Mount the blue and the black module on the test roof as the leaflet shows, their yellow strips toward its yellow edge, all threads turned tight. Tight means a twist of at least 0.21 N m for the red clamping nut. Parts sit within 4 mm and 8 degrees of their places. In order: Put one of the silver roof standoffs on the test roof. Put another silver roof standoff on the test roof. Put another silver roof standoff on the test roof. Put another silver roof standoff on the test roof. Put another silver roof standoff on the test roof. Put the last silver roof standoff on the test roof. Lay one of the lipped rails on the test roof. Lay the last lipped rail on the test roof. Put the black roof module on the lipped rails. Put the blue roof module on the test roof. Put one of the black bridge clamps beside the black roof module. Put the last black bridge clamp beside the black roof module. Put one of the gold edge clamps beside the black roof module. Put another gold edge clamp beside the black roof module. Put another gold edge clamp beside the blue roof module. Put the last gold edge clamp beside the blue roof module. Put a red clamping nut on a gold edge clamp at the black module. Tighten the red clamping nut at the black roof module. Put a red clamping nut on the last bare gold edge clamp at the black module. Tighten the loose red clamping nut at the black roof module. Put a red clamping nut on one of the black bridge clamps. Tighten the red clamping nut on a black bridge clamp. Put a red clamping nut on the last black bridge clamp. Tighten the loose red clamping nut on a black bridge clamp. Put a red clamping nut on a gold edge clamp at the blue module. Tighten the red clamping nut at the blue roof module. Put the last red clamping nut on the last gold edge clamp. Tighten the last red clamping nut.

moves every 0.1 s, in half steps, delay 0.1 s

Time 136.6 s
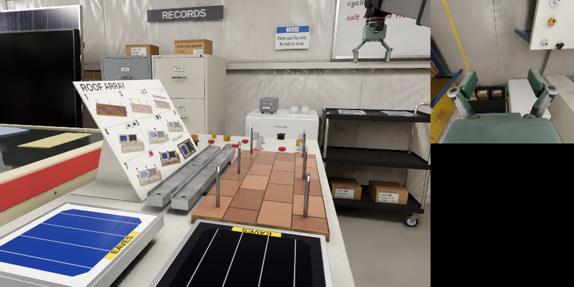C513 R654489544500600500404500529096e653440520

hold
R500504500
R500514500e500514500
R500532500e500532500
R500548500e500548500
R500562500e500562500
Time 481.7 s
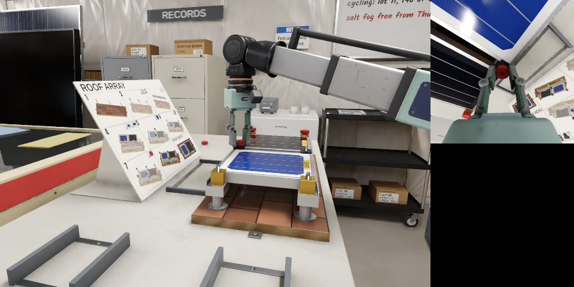C513 R518543446500600500403500477026e537492430

R500498500500636500500
R500498500500636500500
R500498500500636500500
R500498500500636500500
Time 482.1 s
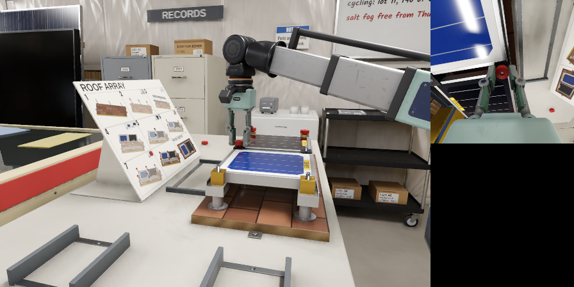C513 R518543446500600500414500552026e537492430

R500498500500638500500
R500498500500638500500
R500498500500638500500
R500498500500636500500
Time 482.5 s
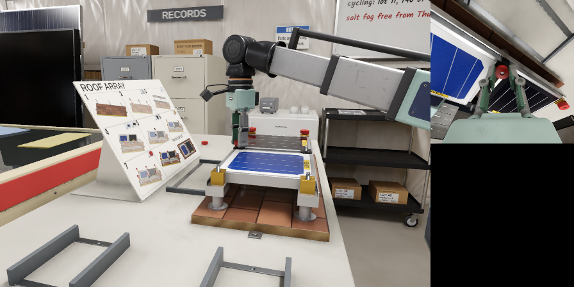C513 R518543446500600500476500597026e537492430

R500498500500630500510
R500498500500594500508
hold
hold
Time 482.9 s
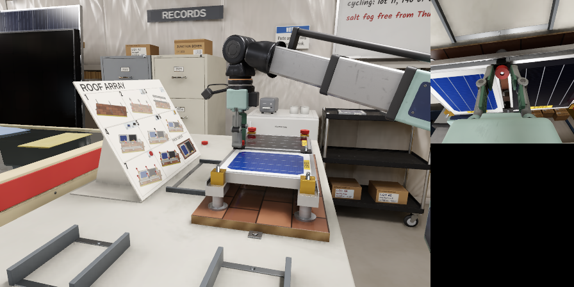C513 R518543446500600500541500591036e537492430

R500500500500498500500
R500500500500458500500
R500500500500414500500
R500500500500382500500
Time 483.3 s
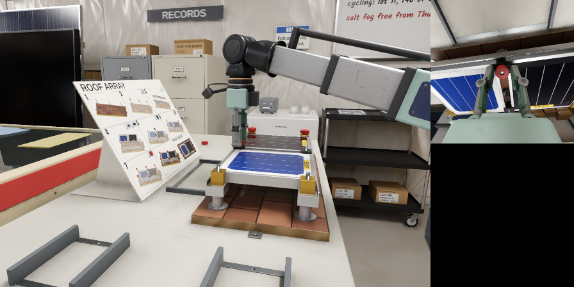C513 R518542446500600500534500594034e537492431

R500500500500370500500
R500500500500366500500
R500500500500364500500
R500500500500364500500
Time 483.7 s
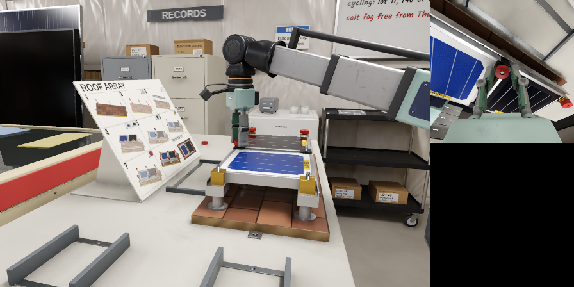C513 R518542446500600500462500592034e537492430

R500500500500364500500
R500500500500362500500
R500500500500362500500
R500500500500364500500
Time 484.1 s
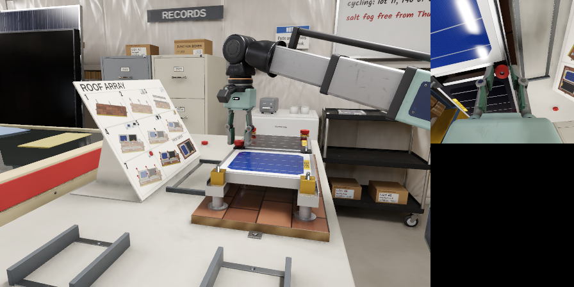C513 R518542446500600500408500539034e537492430

R500500500500364500500
R500500500500364500500
R500500500500364500500
R500500500500364500500
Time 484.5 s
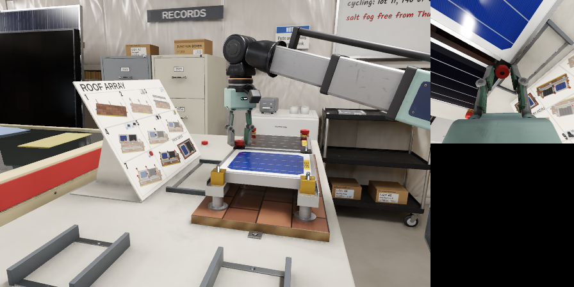C513 R518542446500600500407500462034e537492430

R500500500500362500500
R500500500500362500500
R500500500500364500500
R500500500500364500500
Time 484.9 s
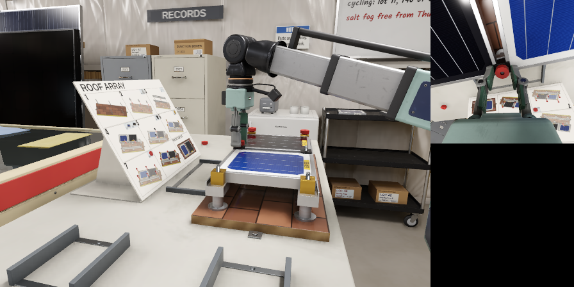C513 R518542446500600500461500408034e537492430

R500500500500364500500
R500500500500364500500
R500500500500364500500
R500500500500364500500
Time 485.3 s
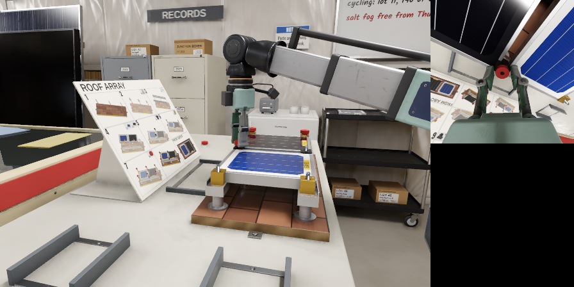C513 R518542446500600500537500407034e537492431

R500500500500362500500
R500500500500362500500
R500500500502362501500
R500500500502364501500
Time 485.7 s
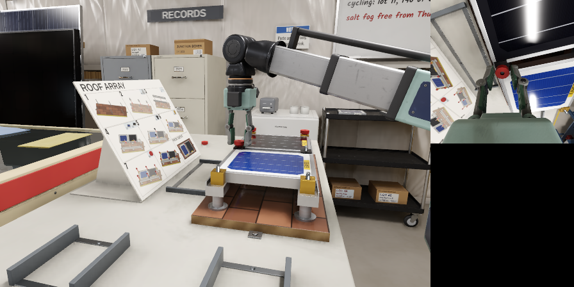C513 R518542446500600500592500460034e537492431

R500500500500364500500
R500500500500364500500
R500500500500370500500
R500500500500406500500
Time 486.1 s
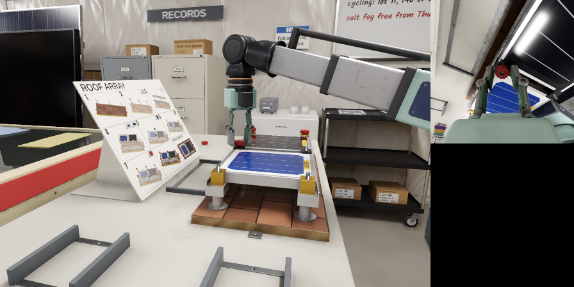C513 R518542446500600500593500536034e537492431

hold
hold
R500500500500496500486
hold
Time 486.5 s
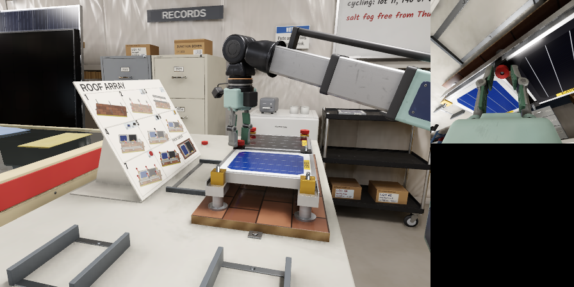C513 R518542446500600500577500563034e537492431

hold
hold
hold
R500500500500500500493
R500500500500500500504
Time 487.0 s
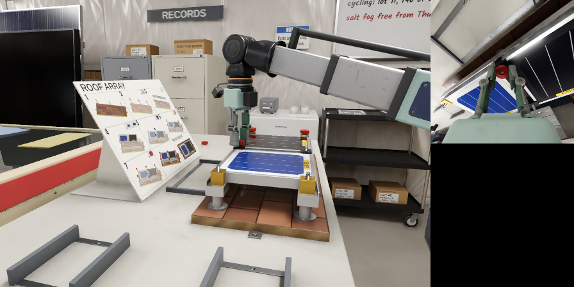C513 R518542446500600500577500563025e537492430

hold
hold
hold
hold
R500500500500542500500
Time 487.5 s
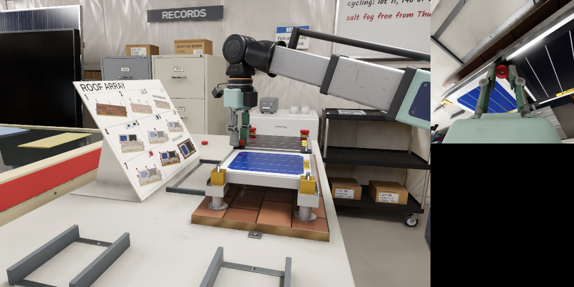C513 R518542446500600500577500563025e537492430

R500500500500586500500
R500500500500620500500
R500500500500632500500
R500500500500636500500
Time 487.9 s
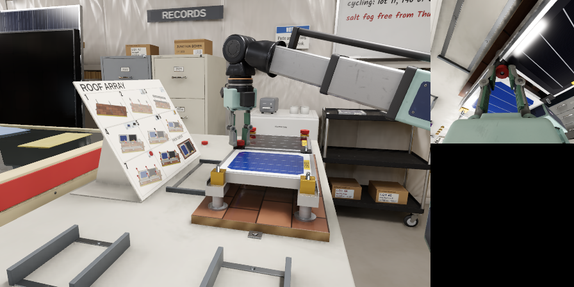C513 R518542446500600500595500531025e537492431

R500500500500636500500
R500500500500636500500
R500500500500636500500
R500500500500638500500
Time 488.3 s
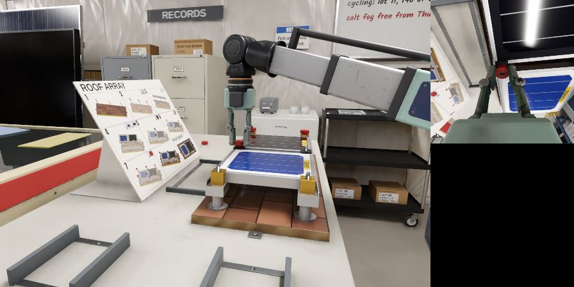C513 R518543446500600500590500456025e537492431

R500500500500638500500
R500500500500638500500
R500500500500636500500
R500500500500636500500
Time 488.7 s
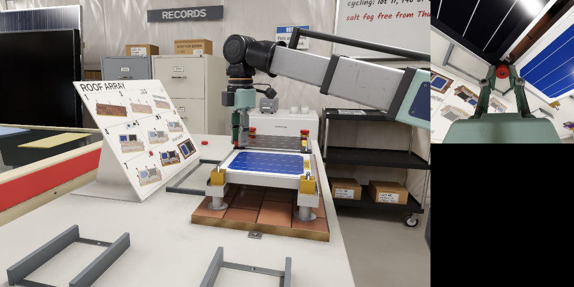C513 R519543446500600500532500405025e537492430

R500500500500636500500
R500500500500636500500
R500500500500636500500
R500500500500638500500
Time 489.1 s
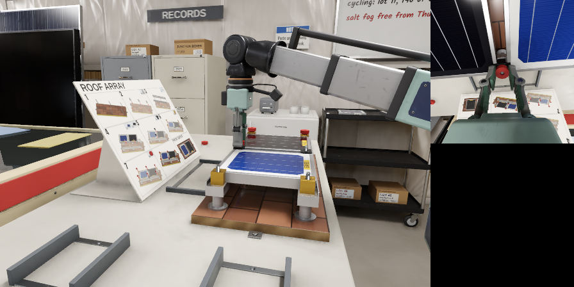C513 R519543446500600500456500410025e537492430

R500500500500638500500
R499500502500638500500
R499500502500636500500
R499500502500636500500
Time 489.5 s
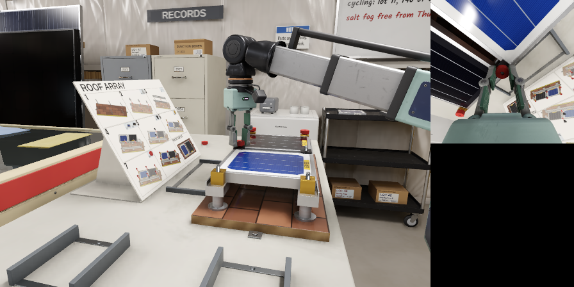C513 R518543445500600500405500467025e537492430

R500498500500636500500
R500498500500636500500
R500498500500638500500
R500498500500638500500
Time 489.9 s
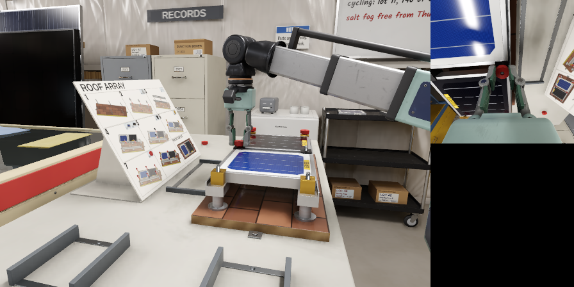C513 R518543445500600500410500543025e537492430

R500498500500638500500
R500498500500636500500
R500498500500636500500
R500498500500636500500
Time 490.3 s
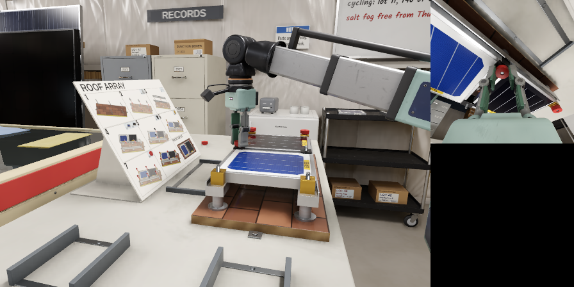C513 R518543446500600500467500594025e537492430

R500498500500630500510
R500498500500594500509
R500498500500552500500
hold
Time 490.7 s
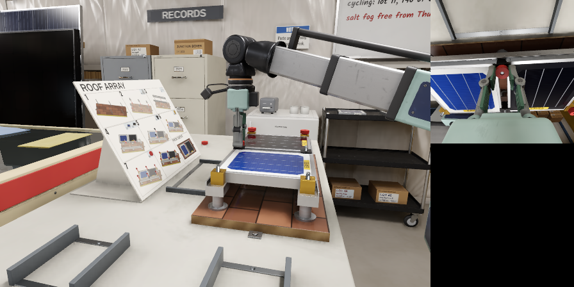C513 R518543446500600500537500593027e537492431

R500500500500498500500
R500500500500454500500
R500500500500408500500
R500500500500374500500
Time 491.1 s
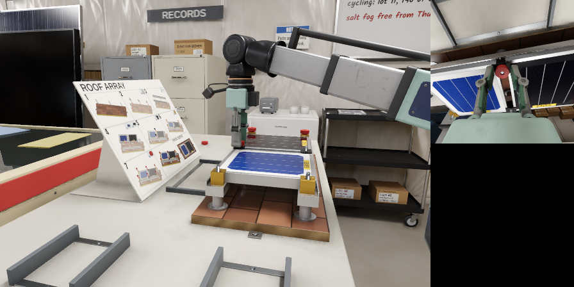C513 R518542446500600500539500592034e537492431

R500500500500360500500
R500500500500356500500
R500500500500354500500
R500500500500354500500
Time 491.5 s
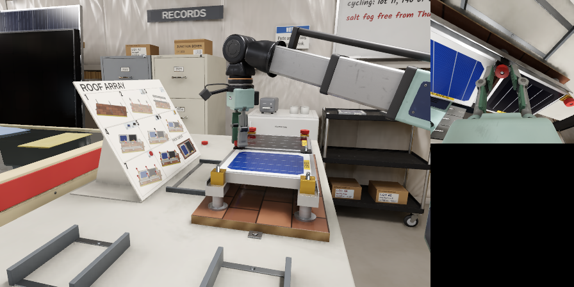C513 R518542446500600500466500594034e537492431

R500500500500354500500
R500500500500354500500
R500500500500354500500
R500500500500354500500
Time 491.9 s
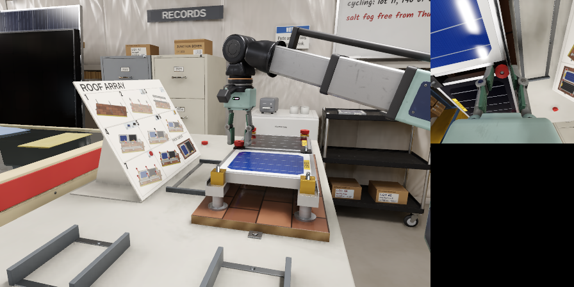C513 R518542446500600500407500538034e537492430

R500500500500354500500
R500500500500354500500
R500500500500352500500
R500500500500352500500
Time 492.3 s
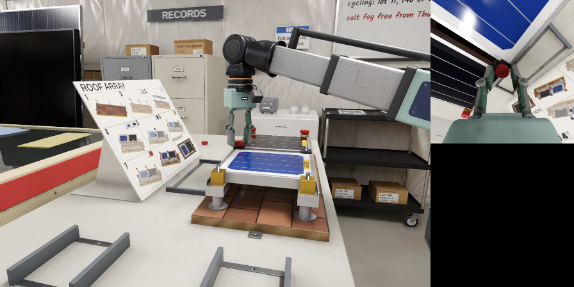C513 R518542446500600500410500457034e537492430

R500500500500354500500
R500500500500354500500
R500500500500354500500
R500500500500354500500
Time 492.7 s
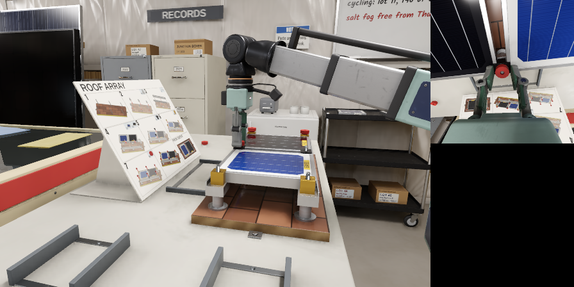C513 R518542446500600500472500404034e537492430

R500500500500354500500
R500500500500354500500
R500500500500360500500
R500500500500400500500
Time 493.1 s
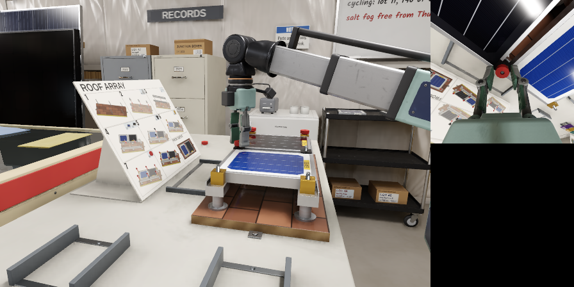C513 R518542446500600500553500415034e537492431

R500500500500444500500
hold
R500500500500494500486
hold
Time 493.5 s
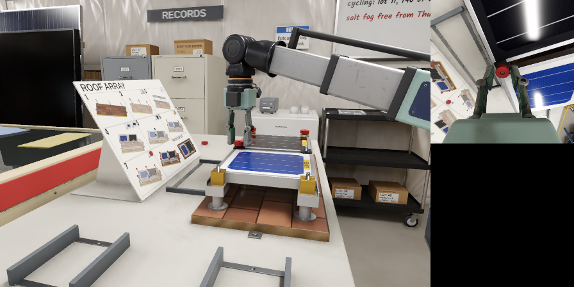C513 R518542446500600500584500446034e537492431

hold
hold
hold
hold
R500500500500548500490
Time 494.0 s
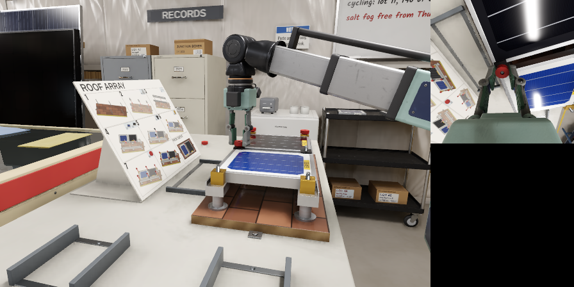C513 R518542446500600500584500446026e537492431

R500500500500594500500
R500500500500628500500
R500500500500640500500
R500500500500644500500
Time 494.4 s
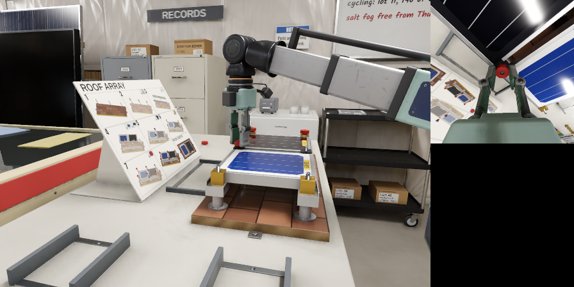C513 R518542446500600500548500412026e537492431

R500500500500646500500
R500500500500646500500
R500500500500646500500
R500500500500646500500
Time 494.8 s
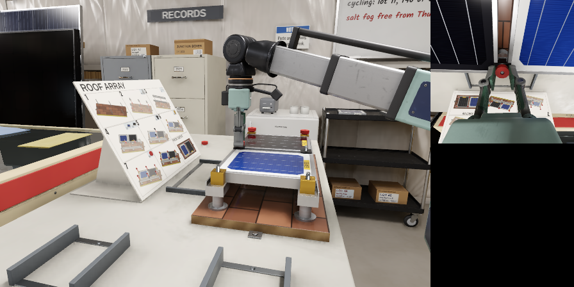C513 R518543446500600500468500405026e537492431

R500500500500646500500
R500500500500646500500
R500500500500648500500
R500500500500648500500
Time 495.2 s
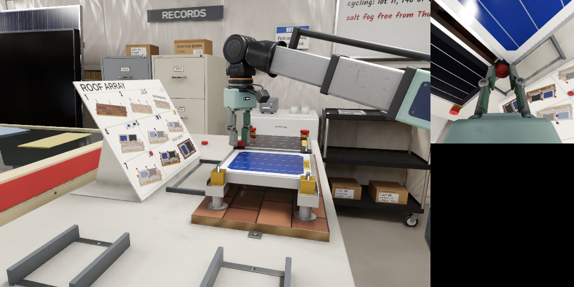C513 R518543446500600500409500460026e538492430

R500500500500648500500
R500500500500648500500
R500500500498648499490
R500500500500648500490
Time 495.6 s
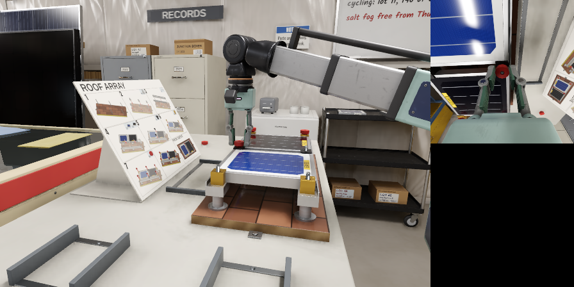C513 R518543446500600500409500541027e537492430

R500500500500640500500
R500500500500602500500
R500500500500558500490
R500500500500524500490
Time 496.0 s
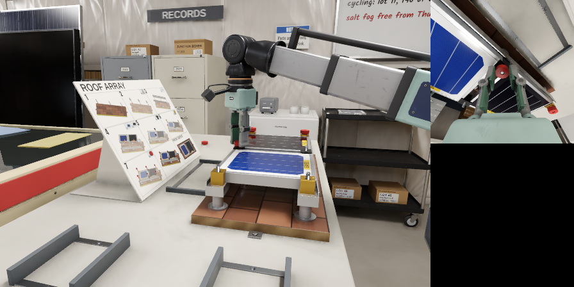C513 R518543446500600500457500590027e537492430

R500500500500508500490
hold
hold
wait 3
R500500500500546500500
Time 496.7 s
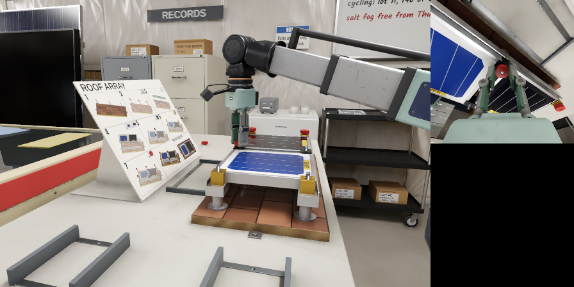C513 R518543446500600500462500592027e537492430

R500500500500586500500
R500500500500584500500
hold
hold
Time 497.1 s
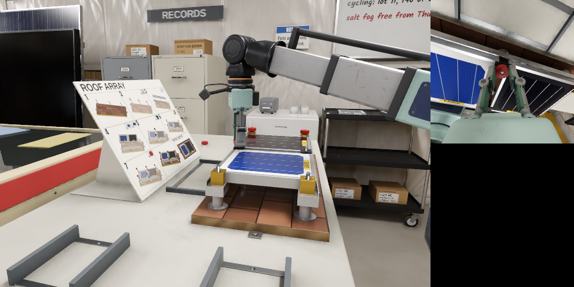C513 R518543446500600500497500600026e537492431

hold
hold
hold
R500500500500504500518
hold
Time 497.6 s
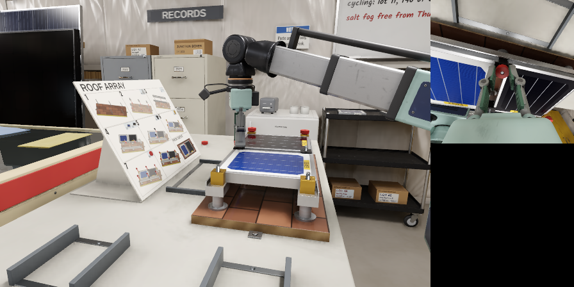C513 R518543446500600500501500600026e537492430

hold
hold
hold
hold
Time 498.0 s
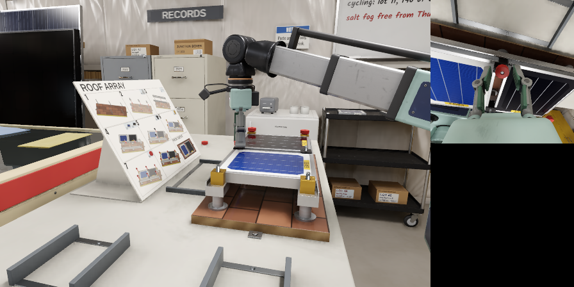C513 R518543446500600500503500600044e537492430

R498490504
R496470512
R491462538
R485468573
R476482607
